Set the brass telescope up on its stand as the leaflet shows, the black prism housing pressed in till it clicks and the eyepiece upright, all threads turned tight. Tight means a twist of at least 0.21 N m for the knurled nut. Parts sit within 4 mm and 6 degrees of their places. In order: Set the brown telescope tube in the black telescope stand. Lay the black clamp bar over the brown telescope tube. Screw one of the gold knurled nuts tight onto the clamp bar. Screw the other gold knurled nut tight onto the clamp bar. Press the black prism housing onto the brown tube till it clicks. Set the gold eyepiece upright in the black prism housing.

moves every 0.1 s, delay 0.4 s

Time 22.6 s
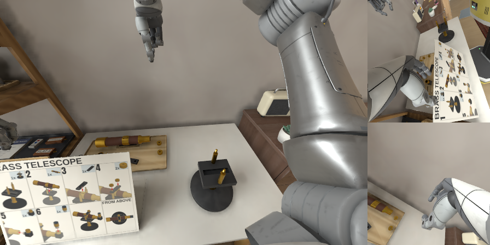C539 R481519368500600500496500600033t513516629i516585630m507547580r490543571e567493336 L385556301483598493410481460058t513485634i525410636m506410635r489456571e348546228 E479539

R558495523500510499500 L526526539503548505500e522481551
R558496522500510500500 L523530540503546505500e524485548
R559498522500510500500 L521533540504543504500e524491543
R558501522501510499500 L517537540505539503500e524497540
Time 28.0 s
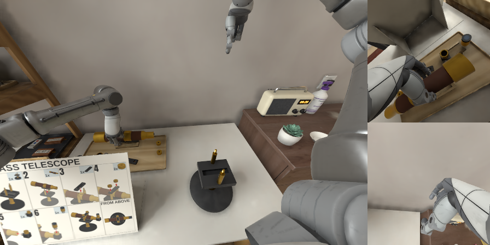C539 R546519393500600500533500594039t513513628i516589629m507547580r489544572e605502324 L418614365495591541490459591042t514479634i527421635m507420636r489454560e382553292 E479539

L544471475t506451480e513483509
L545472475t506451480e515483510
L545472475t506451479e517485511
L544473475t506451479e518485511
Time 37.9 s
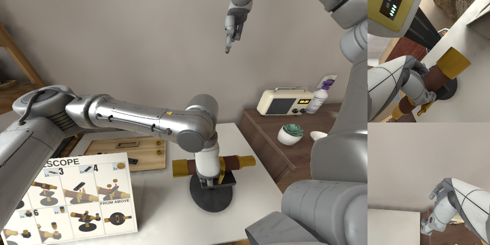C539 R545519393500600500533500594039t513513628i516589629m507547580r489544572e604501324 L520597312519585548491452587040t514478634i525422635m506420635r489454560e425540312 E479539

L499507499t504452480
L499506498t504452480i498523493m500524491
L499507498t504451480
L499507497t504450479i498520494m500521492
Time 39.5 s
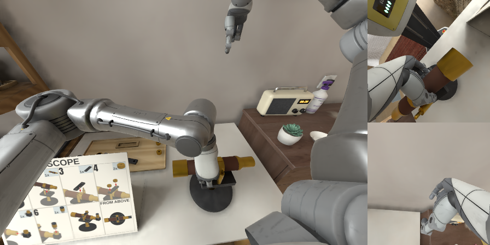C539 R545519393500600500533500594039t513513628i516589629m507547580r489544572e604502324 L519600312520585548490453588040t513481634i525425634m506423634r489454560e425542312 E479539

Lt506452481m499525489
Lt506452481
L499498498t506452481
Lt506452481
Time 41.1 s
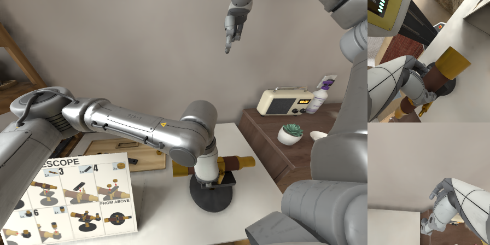C539 R545519393500600500533500594039t513513628i516589629m507547580r489544572e604501324 L519599312523580556491444583040t514479634i526424635m507421635r489454560e424541311 E479539

L499499499500500499500t506452481
L499500499t506452481
L499501498t506453481
L499502498501500499500t506453481
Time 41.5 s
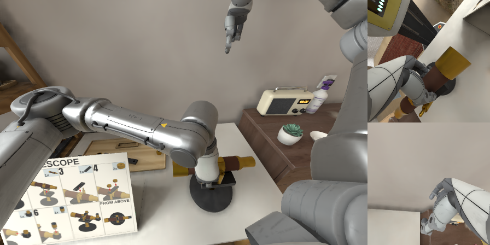C539 R545519393500600500533500594039t513513628i516589629m507547580r489544572e604501324 L520598312522580556491444583040t514479634i526424635m507422635r489454560e424540312 E479539

L500502498t506453481
L499502499t506453481
L499502498t506453481
L499501498t506453481
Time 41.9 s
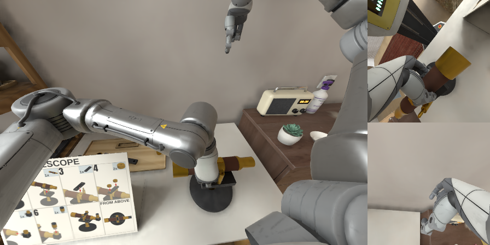C539 R545519393500600500533500594039t513513628i516589629m507547580r489544572e604501324 L519599312522580556491444583040t514479634i526424635m507422635r489454560e424541312 E479539

Lt506453481m499526489
Lt506453481
Lt506453481
Lt506453481
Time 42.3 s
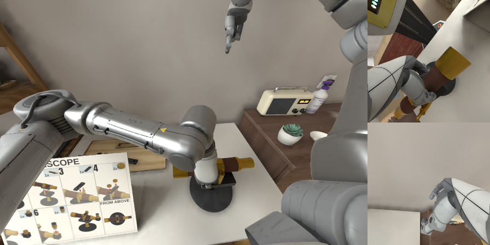C539 R545519393500600500533500594039t513513628i516589629m507547580r489544572e604501324 L519601312523579557491444582040t514479634i526424635m507422635r489454560e424543312 E479539

L499499499500500500500t505463488i497519495m498520492
Lt501487498i499506499m499507498
L500499499t500501500i500499500m501500500
Lm501500500
hold
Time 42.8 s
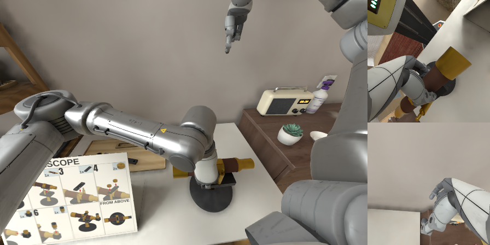C539 R545519393500600500533500594039t513513628i516589629m507547580r489544572e604501324 L520601312523579557491444582040t514479634i526424635m508422635r489454560e424543312 E479539

L499499499t500499500i500499500m499500500
L499498499499500500500t500503499i500495500m500496499
L499498498497500500500t499504499i500492500m499494499r500502505
L499498498496500499500t500502500i499492501m499494500r500501506
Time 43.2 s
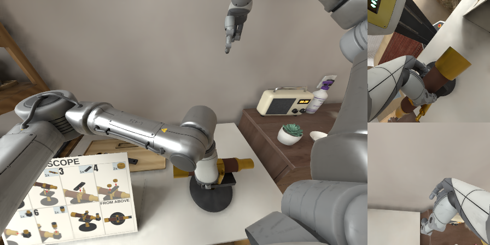C539 R545519393500600500533500594039t513513628i516589629m507547580r489544572e604502324 L520601312522579557491444582044t513482634i526423635m508420636r489454560e424543312 E479539

L499498499494500499500t500502500i499489500m499495500r500501506
L499498500493500499500t500500501i500489501r500501506
L500499500492500499500t500502500i500487500m500498500
L500500500491500499500i500489500r500501504
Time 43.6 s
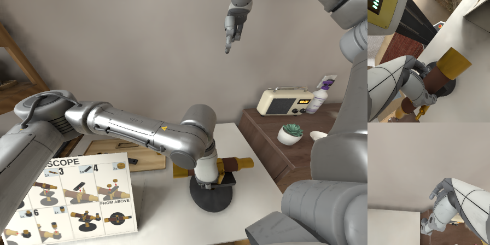C539 R545519393500600500533500594039t513513628i516589629m507547580r489544572e604502324 L520601312523581554491446584051t513485633i526419635m508415635r489455563e423543312 E479539

L500500500490500499500t499503500i500487499m500497500
L500500500491500499500t500502500i501490499m500499500
L500500499491500499500t499504500i501490499m500497500
L499498499492500499500
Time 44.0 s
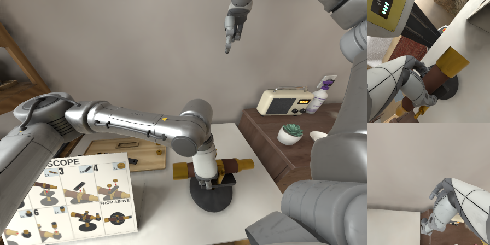C539 R545519393500600500533500594039t513513628i516589629m507547580r489544572e604502324 L520601312524586545490456589058t513486634i525411635m507411635r489456570e423545312 E479539

L498494498495500499500i501497500
L497488495i500506501
L496480494i500509501
L495473494i500508501e498481499
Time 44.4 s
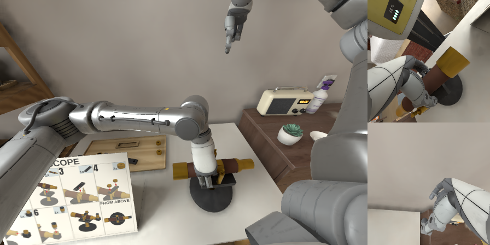C539 R545519393500600500533500594039t513513628i516589629m507547580r489544572e604502324 L520601312525591532490469595069t512489634i525399634m507409635r489457571e422548312 E479539

L496474495
L498480496i500502500
L499489498
hold
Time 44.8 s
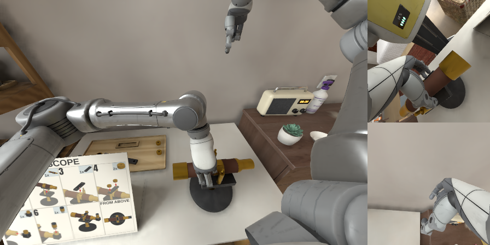C539 R545519393500600500533500594039t513513628i516589629m507547580r489544572e604501324 L518595311526592530489472595069t512491634i526404635m507408635r489456571e421544311 E479539

hold
hold
R491501495500506500500t500502498i500498498 L495491496499498501500t500498500i500502500m500502500
R480505490500513500500t501505495i500495495 L490481494497495502500i500501500m500501500
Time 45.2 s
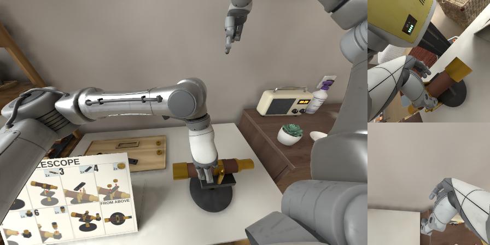C539 R545519393500600500533500594039t513513628i516589629m507547580r489544572e604502324 L518588310526592530490472595067t512491634i526407635m507408635r489457571e421541311 E479539

R464514485500521500500i500495495e469487513 L480469489496491503500t501486499i500507500m500506499r500500499
R453524481500528500500t501504496i500495496e457477512 L470461484495489504500t500498500i500502500m500501500r501500500
R449531479500531499500e447473510 L463459481493487504500t500491500i500505500m500505500
R450535479500532499500e440474508 L459460479492487504500t499504501i500499500m500499501r500500501
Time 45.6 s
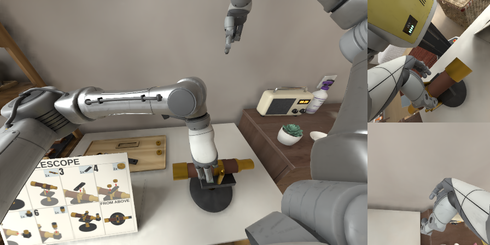C539 R543520392500600500539500592037t513514627i516587628m507547580r489544572e600501326 L516586309524593529488473596066t512490634i526408635m507409635r489456571e419538310 E479539

R452537480500533500500t500502500i500499500e435478507 L458463479492487504500
R454538481500533501500t500502503i501496499r500500499e431482505 L457464478492487504500
R454539481500533500500t500514500i502485496m500500497r500500497e428488502 L456465477492487504500
R453539480500533500500t500499500i500499500m500499500r500500499e428499504 L454467477492487503500
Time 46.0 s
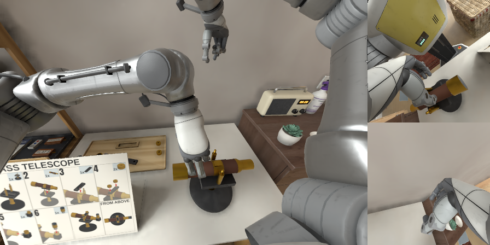C539 R524532385500600500572500569030t514519622i516581623m507547580r489544572e580490330 L503570303515596525473480594054t513483634i526413635m507413635r490457571e406528304 E479539

R453539480500533501500t500498498i499505501r500500501e436515510 L452469477492487503500
R454541481500533501500t499494499m500500502e444529516 L452472476491487503500
R455542482499532501500e449537517 L453478477491488502500
R455542482499532501500 L456485479492489502500
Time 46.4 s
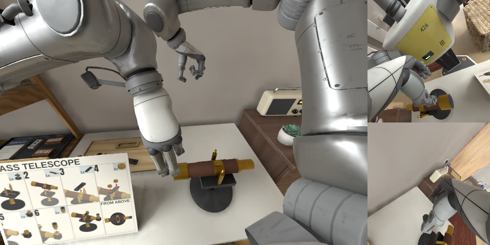C539 R504549377501600500596499527018t515526623i518572621m507547579r489544570e551484331 L485555293506598516456488589059t512486634i526411635m507411635r489456572e390519292 E479539

R455543481499532501500 L466493483493491502500e472503467
R456543481500532501500 L478500488495494501500e482504477
R458544482500533502500 L491502494497497501500
R459544482500533502500 L499500498
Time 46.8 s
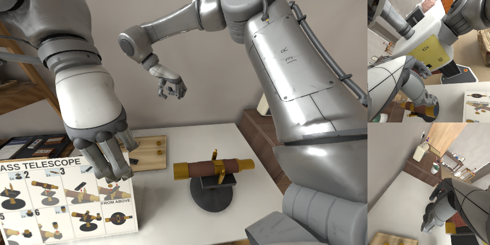C539 R484566369501600500598499479027t515521622i517581623m507547581r489544571e529497337 L464545284502600506441496580059t512486634i526411635m507411635r489456572e373517275 E479539

R459544483500532502500
R458544483500532502500
R457545482500533502500
R458545482500533502500
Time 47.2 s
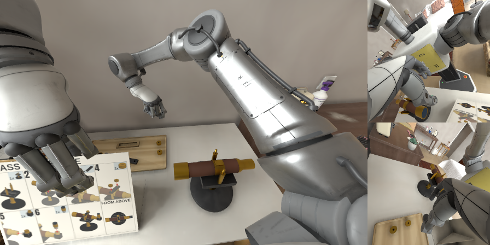C539 R468583363502600501580499440027t515520622i517581623m507547581r489544571e517511340 L456544280500600500435500576059t512486634i526411635m507411635r489456572e368517269 E479539

R460546483500533502500
R462546485500533503500
R467547487500530503500
R474544489500526502500
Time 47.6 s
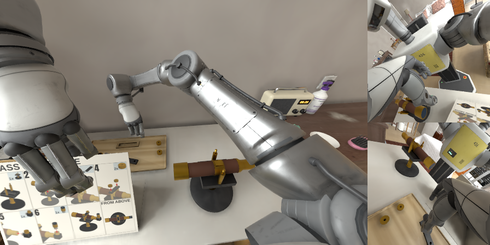C539 R446604354502600500537500407027t515520622i517581623m507547581r489544571e504535341 L456544279500600500435500576059t512486634i526411635m507411635r489456572e368517268 E479539

R484534493500518502500
R493521497501509502500
R499509499501504502500
hold
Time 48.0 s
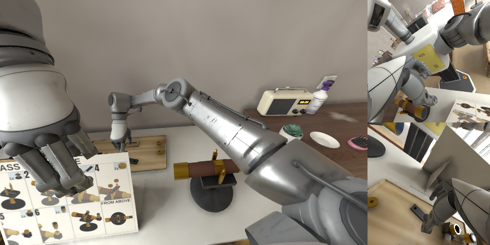C539 R430625348502600500493500400027t515520622i517581623m507547581r489544571e500551339 L456544279500600500435500576059t512486634i526411635m507411635r489456572e368517269 E479539

R502499500
hold
hold
hold
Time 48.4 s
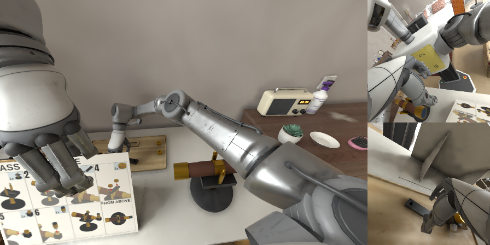C539 R426633347501600500479500402027t515520622i517581623m507547581r489544571e501555339 L456544279500600500435500576059t512486634i526411635m507411635r489456572e368517269 E479539

R503499499
R504499500 L503500500
hold
hold
R502499499
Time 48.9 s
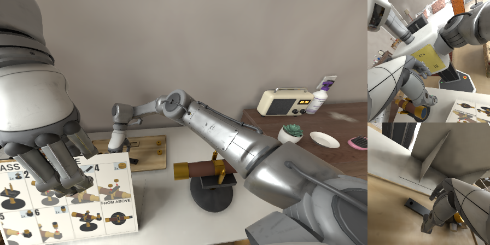C539 R426633347500600500480500402027t515520622i517581623m507547581r489544571e501555340 L456544279500600500435500576059t512486634i526411635m507411635r489456572e368517269 E479539

hold
R502501499t500503500i500498500
R502506498500499501500m500500499 L502499499
R502512498t500501500i500500501
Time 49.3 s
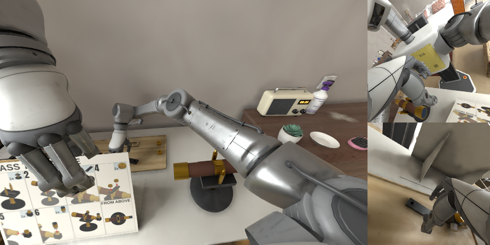C539 R427633347500600500480500402027t515520622i517581623m507547581r489544571e502555340 L456544280500600500435500576059t512486634i526411635m507411635r489456572e368517269 E479539

R502517498i500500501
R502517498t500503500i500496499m500500499r500500499
R502513499t500500501i500499499m500500501r500499500
R502506499t500503500i500496500m500500501r500499500
R502502498t501504500i501496501r500500501
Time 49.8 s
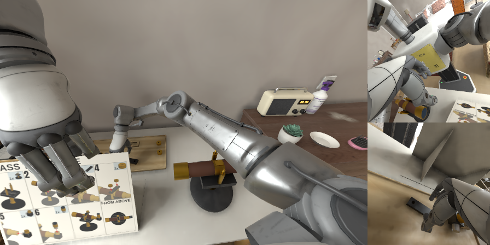C539 R427637347500600500480500402025t515523622i517580624m507547580r489544571e501559339 L456544280500600500435500576059t512486634i526411635m507411635r489456572e368517269 E479539

Rt501505500r500501500
Rt501505500i501495500
R502500500500499500500t501505500i501495500
Rt501505500i500495500
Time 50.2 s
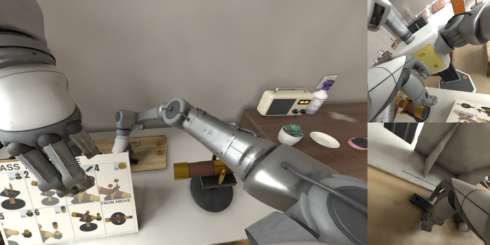C539 R427642347500600500481500402022t515524622i517577623m507547580r489543571e501562338 L456544280500600500435500576059t512486634i526411635m507411635r489456572e368517269 E479539

Rt501505500i500495500
Rt500499500i500494500
Rt500503499i500496498m500500499
R501500500t500508497i501492496m500500497r500500497
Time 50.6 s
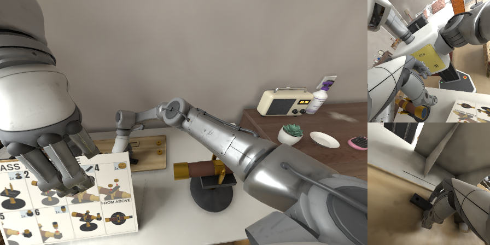C539 R427642347500600500481500402013t516530622i518572624m507547581r489544571e500562338 L456544280500600500435500576059t512486634i526411635m507411635r489456572e368517269 E479539

R501498500501501500500t501514496i502489495m500500496
R502494499t501512497r500500497
R504486498t501512497m500500497r500500497
R507474496t501511497i502489496m500500497r500500497
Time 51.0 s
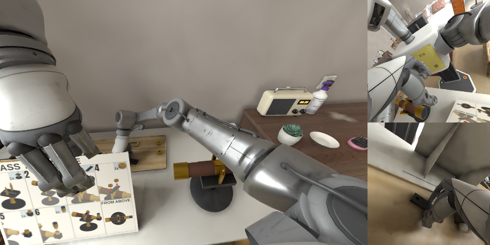C539 R427642347500600500481500402011t517532622i518570623m507547579r489544571e500562338 L456544280500600500435500576059t512486634i526411635m507411635r489456572e368517269 E479539

R515464495500499500500t501511497m500500497r500500497
R528457492499498500500t501511497m500500497r500501497e529456517
R539454488499497500500t501511497m500500497r500501497e538452518
R547457485499495500500t501511497m500500497r500501497e542455515
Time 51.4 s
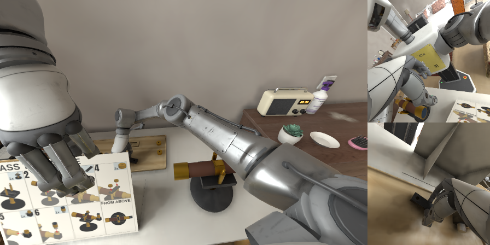C539 R428636346500600501481501402009t517533622i518570623m507547575r489544566e503556341 L456544280500600500435500576059t512486634i526411635m507411635r489456572e368517269 E479539

R551461484499492500500t501511497m500500497r500501497e542459510
R553464483499489499500t501511496m500501497e541464506
R555466482499485499500t501511496r500501498e540468503
R556468482499482499500t501511497r500501499
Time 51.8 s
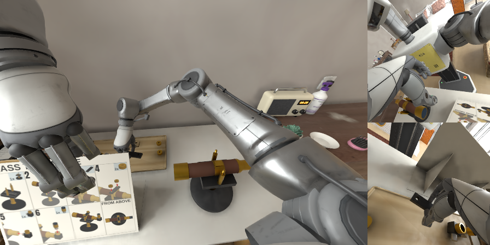C539 R443619342499600501485501401009t517533622i518570623m507547571r489545563e519536348 L456545279500600500435500576059t512486634i526411635m507411635r489456572e368518269 E479539

R557470482499479499500t501511497m500501499
R558472482499476498500t501511497
R558473482499472498500t501511497
R558474482499468498500t501511497
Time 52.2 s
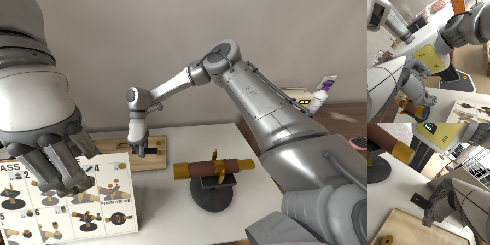C539 R465605334498600501506501400010t517533622i518570623m507548568r489546560e537520349 L456544280500600500435500576059t512486634i526411635m507411635r489456572e368518269 E479539

R558475482499464499500t501511497e526478490
R559477481500461498500t501511496e525477489
R560479480500457498500t501511496e525479488
R560481481500454498500t501511496e527482487
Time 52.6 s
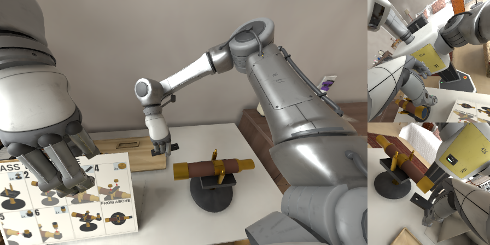C539 R489593327498600501544501410010t517533622i518570623m507549568r489547560e552509346 L456544280500600500435500576059t512486634i526411635m507411635r489456572e368518269 E479539

R557485482500452498500t501511497e527486487
R552493484500454498500t501511497e524491489
R542501486500461498500t501511497
R528506491500474498500t501511497
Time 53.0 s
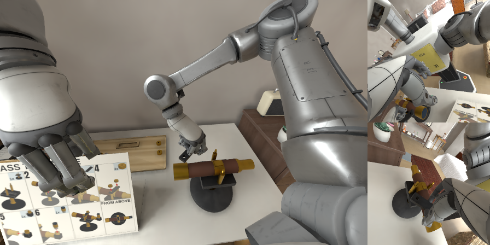C539 R514585319498600501588502453010t517533622i518570623m507549568r489547560e565500341 L456544280500600500435500576059t512486634i526411635m507411635r489456572e368518269 E479539

R514507496500486498500t501511497
R504504498t500511496
R501501499t500511496
Rt500511496
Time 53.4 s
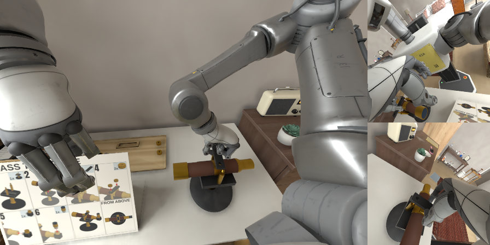C538 R531584313498600500600502506010t517533622i518570623m507549568r489547560e574497337 L456544280500600500435500576059t512486634i526411635m507411635r489456572e367518269 E479539

Rt500511497
Rt500511497
Rt500511497
R499500499t500511496
